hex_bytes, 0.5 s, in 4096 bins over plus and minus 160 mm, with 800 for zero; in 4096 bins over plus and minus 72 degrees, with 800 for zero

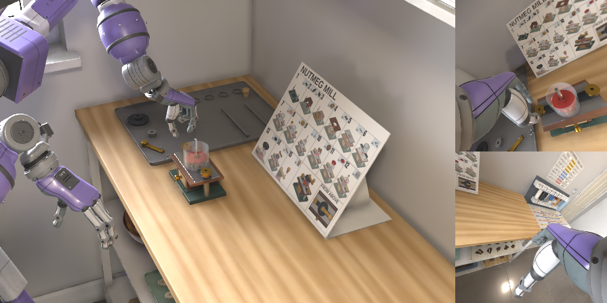R -275 856 1075, 0 100 0, 94 0 -35, 96, tips 15 -12 123, 21 106 124, 4 106 125, -13 107 122. L -123 984 1652, 0 100 -1, -83 -1 -56, 14, tips 15 -26 124, 15 -68 125, 6 -43 72, -10 -41 65. Base. Camera 1120, 0 54 84, 100 0 0

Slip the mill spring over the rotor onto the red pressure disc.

80080080080080080000080080080080080080080080080080080080040D814B188077F186DDA880080080080080080080180480E800800800800800800
